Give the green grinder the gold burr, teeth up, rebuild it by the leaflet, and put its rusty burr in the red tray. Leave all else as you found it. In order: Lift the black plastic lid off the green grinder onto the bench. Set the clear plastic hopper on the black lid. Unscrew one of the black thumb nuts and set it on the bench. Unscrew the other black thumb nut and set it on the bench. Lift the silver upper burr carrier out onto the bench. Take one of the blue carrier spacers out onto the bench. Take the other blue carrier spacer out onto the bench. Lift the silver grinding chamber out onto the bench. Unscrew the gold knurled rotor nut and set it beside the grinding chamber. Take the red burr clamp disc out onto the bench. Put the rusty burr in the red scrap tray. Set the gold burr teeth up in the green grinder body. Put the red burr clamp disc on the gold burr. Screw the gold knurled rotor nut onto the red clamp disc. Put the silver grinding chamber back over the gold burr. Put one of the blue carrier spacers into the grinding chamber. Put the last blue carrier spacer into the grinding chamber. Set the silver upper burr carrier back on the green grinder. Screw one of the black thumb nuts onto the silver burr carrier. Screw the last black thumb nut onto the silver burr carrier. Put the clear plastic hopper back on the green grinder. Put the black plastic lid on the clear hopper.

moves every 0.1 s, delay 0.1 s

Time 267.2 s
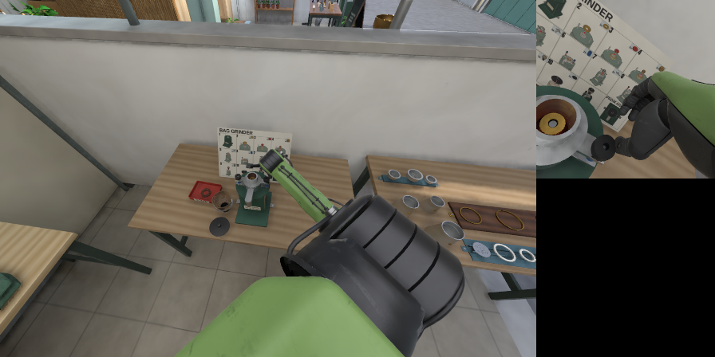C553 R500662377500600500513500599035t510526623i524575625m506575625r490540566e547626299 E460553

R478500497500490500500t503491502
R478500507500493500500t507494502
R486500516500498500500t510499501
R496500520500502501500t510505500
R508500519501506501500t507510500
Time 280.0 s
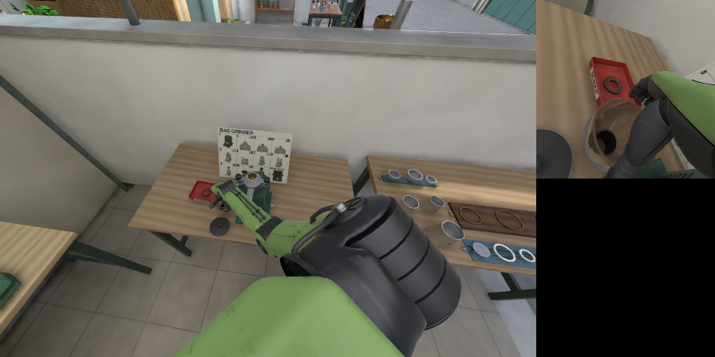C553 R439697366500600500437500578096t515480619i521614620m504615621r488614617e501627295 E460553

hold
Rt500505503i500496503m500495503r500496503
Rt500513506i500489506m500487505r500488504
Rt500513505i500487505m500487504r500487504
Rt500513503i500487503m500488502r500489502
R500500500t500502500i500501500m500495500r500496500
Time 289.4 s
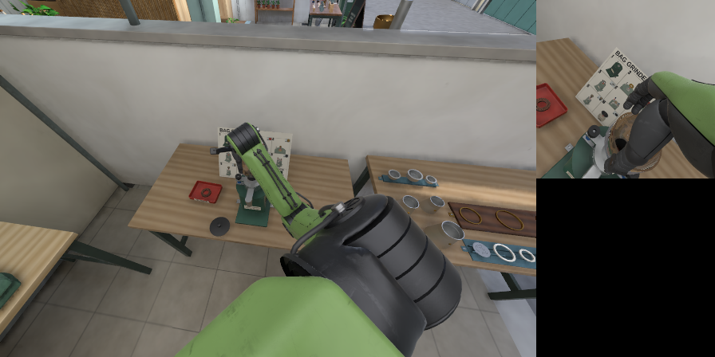C553 R467627365494600499476499597069t515503624i521586625m504587625r488582621e517626304 E460553

R472524478500482499500t500512500i500488500m500488500r500495500
R475537480500484499500t500511500i500494500m500493500r500496500
R479545483500486500500t500510500i500495500m500495500r500498500
R481548485500488500500t500501500m500499500
R482550486500489500500t501506499i500493499m500496499
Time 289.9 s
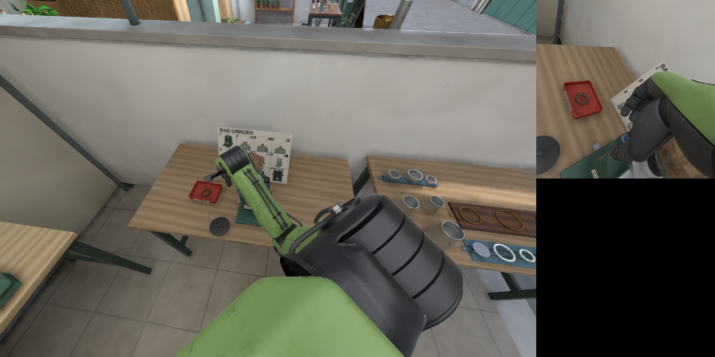C553 R454647355497600498449500586042t515518624i521574626m504575625r488574622e513632288 E460553

R483550486501490500500t500501500i500499500m500499500
R483550486501490500500t501508499i500496499m500497499
R483550486501491499500t500500501i500502500m500500501
R483550486500492499500t500499500
R483550486501492500500m500501500
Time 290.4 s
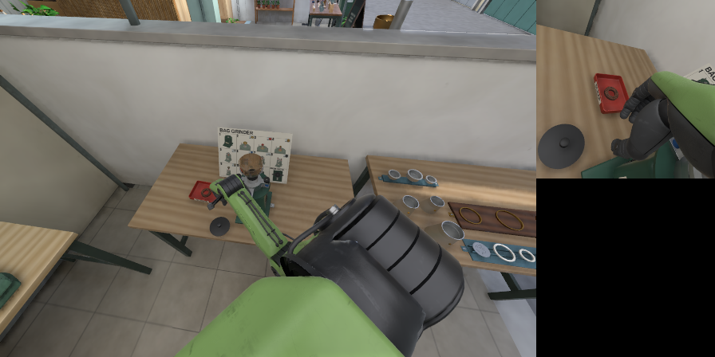C553 R445674348499600498435501576036t515521624i521572625m504573626r488574622e510634277 E460553

R483549486501493500500
R484549486501493500500
R483549487501494500500
R485547488501495500500
R490538492501496500500
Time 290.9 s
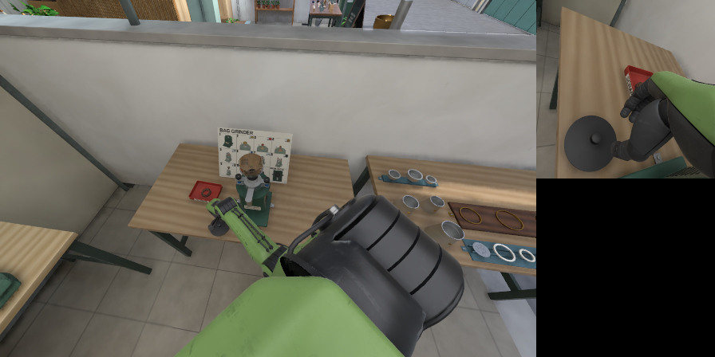C553 R436701341500600499426500567038t515520624i521573625m504574625r488574622e504633276 E460553

R495526496
R498513499
R500504499500500500500
R500500500
hold
R500501500
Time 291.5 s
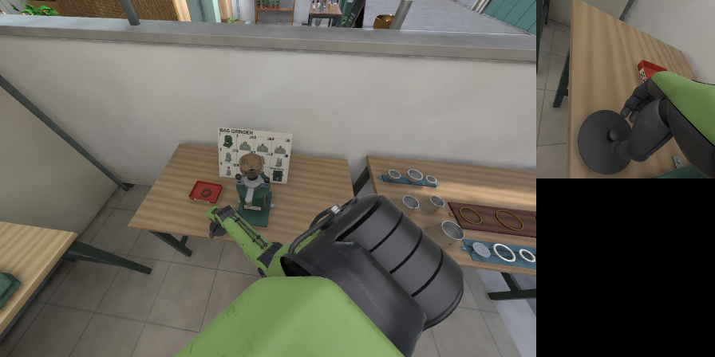C553 R435708340500600500425500566038t515520624i521573625m504574625r488574622e502632278 E460553

R499509501
R499517501t500504500i500497500m500496500r500496500
R499519501t500505500i500496500r500495500
R500516500500501500500m500496500r500495500
R500509500t500504500i500496500m500496500r500495500
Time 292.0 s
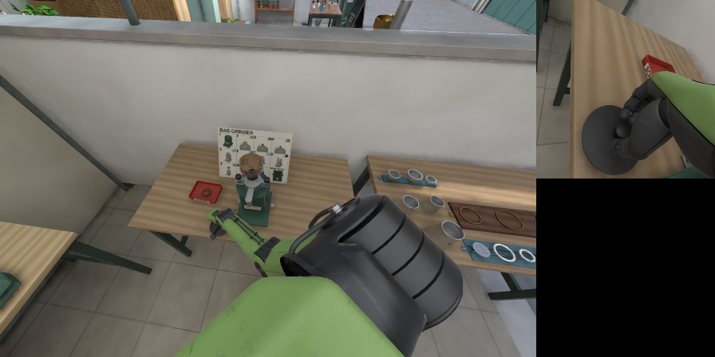C553 R435715340500600500425500566030t515525624i521569625m504570625r488569622e499631282 E460553

Rt500503500i500496500m500496500r500495500
Rt500503500i500496500m500496500r500495500
Rt500503500i500496500m500496500r500495500
Rt500503500i500496500m500496500r500495500
Rt500504500i500496500m500496500r500495500
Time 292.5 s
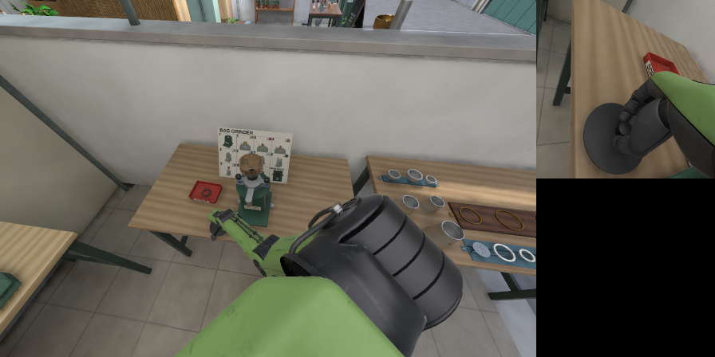C553 R434716340500600500425500566019t516529624i521563625m504563625r488561622e499630282 E460553

Rt499504500i500496500m500496500r500495500
Rt499499500i501500500m500496500
Rt500501500m500501500
Rt501507498i500497499m500500499r500499500
R500498500t501510498i499495499m500499499
R500488500t500507498
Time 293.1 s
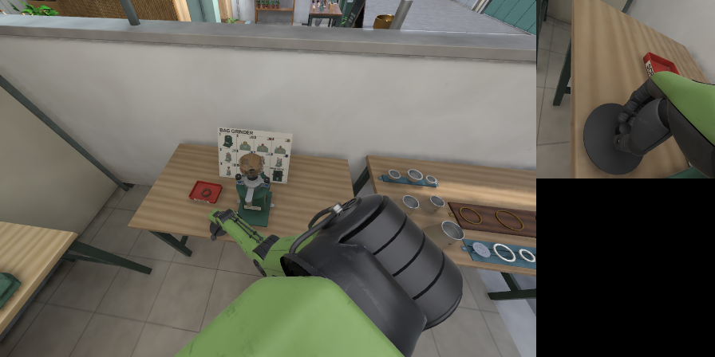C553 R435716340500600500425500566016t515531624i521562625m504561625r488556622e499631282 E460553

R501474501t500507498m500497499
R505460504t500508498i500494498m500496499
R509451506500501500500t501509498
R510447508500502500500t501511497i500493498
R510447508500503500500t501512496m501496498
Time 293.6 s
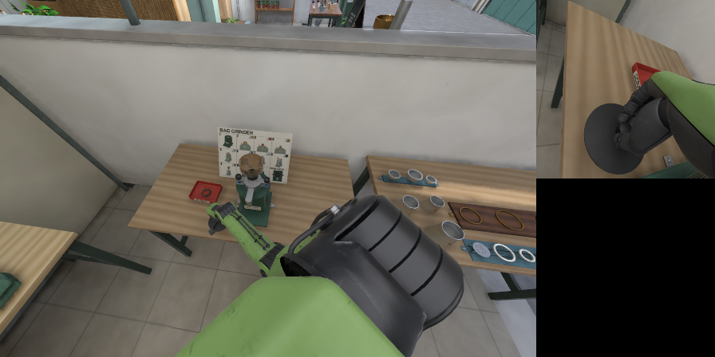C553 R437697342500600500426500567014t515532624i521561625m504561625r488556622e506634275 E460553

R510447509500503500500t501513496i499492497
R510447509500503500500i499491497m501495498r500499500
R510446509500503499500m500494498
R511446509500503499500
R510446509500504500500
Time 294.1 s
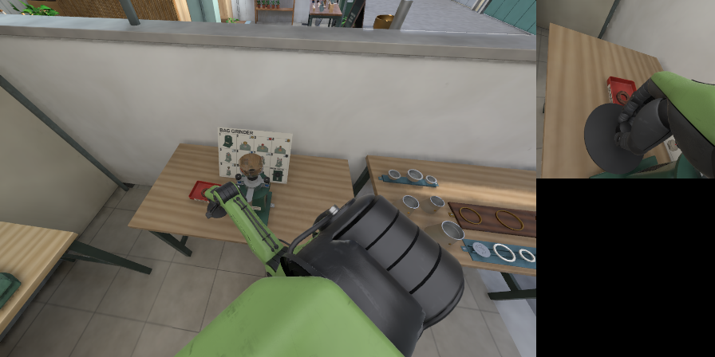C553 R443668347500600500429500571013t516533624i521561625m504561625r488555622e508634277 E460553

R510447508500504500500
R510446509500505500500
R510446509500505499500
R511447511500506499500
R514449513500508500500
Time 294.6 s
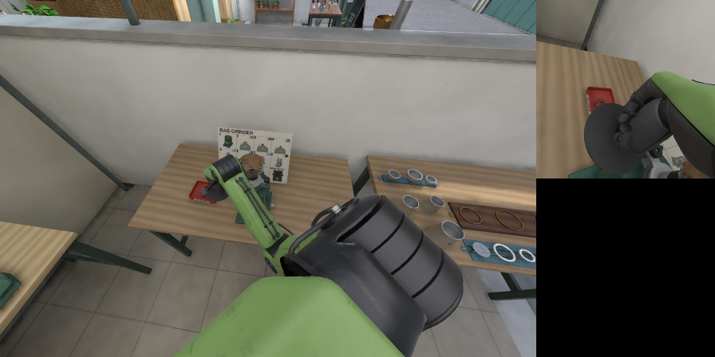C553 R449640351500600501436499577013t516533624i521561625m504560625r488555622e505630289 E460553

R521456517500513500500
R528466522499516500500
R531479524499518499500
R532490525500519500500
R532498526500519500500
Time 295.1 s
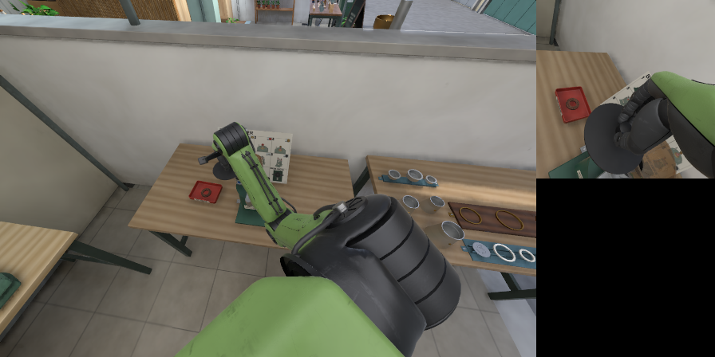C553 R462621361500600500459500591013t516533624i521561625m504560625r488555622e512625305 E460553

R532502525500519500500t499513496
R530503523500518500500
R527505520500515500500
R520510515501510499500
R511514508501505499500
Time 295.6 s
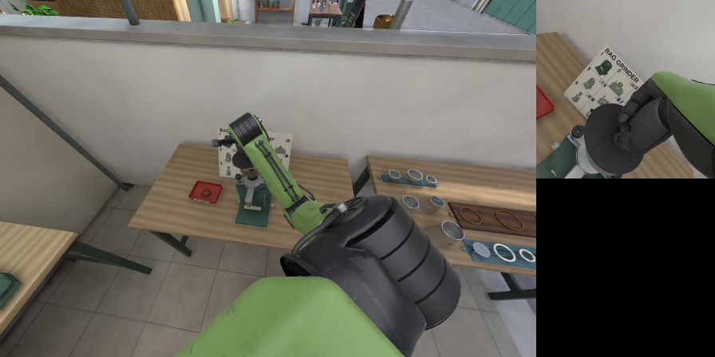C553 R477623373500600500490500599013t515533624i521561625m504561625r488555622e524622312 E460553

R504509503500502500500
R502503501
hold
R500500500
hold
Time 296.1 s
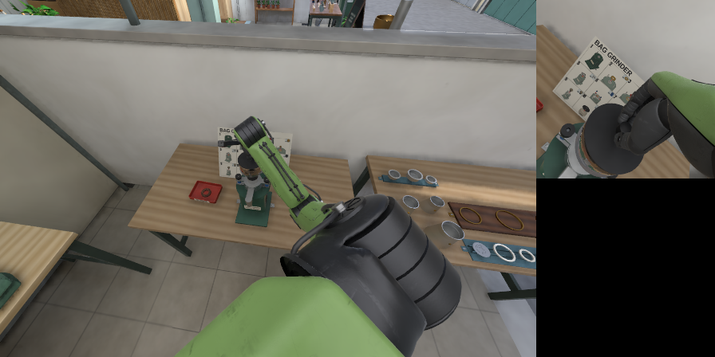C553 R479627374500600500493500600013t515533624i521561625m504561625r488555622e526623311 E460553

R500500498501499500500
R500501497501499501500
R500503498
R500504499
R500506500
R500506500500499500500
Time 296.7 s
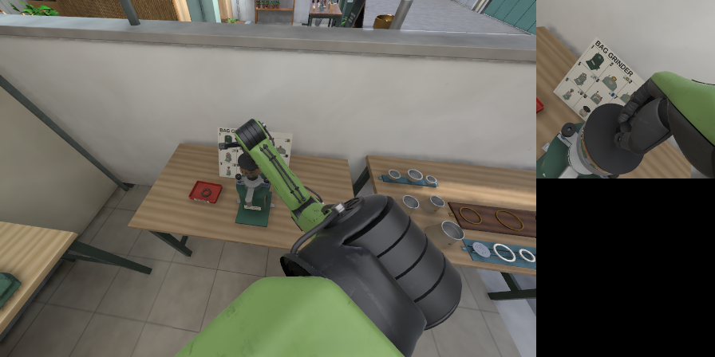C553 R479628374499600501492498600013t515533624i521561625m504561625r488555622e527624309 E460553

hold
hold
hold
hold
hold
Rt500509497i500493498m501496498
